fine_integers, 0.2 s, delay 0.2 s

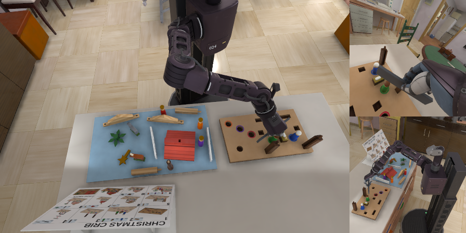R 579 -39 911, -3 25 -97, 99 11 0, 3, tips 12 33 105, 19 48 105, 6 48 106, -8 36 48, -17 32 45. Base. Camera 707 -473 1597, -46 16 -87, 45 89 -7
57911,-3942,91088,-19611,-21931,-2445,266,1225,3253,10463,1925,4795,10514,558,4762,10601,-840,3611,4752,-1717,3202,4507,0,0,0

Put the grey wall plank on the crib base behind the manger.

62255,529,93284,-22707,-19019,-2911,0,1231,5269,9567,1772,3876,10152,465,3710,10085,-888,3554,4681,-1668,3193,4519,-1,-3,0
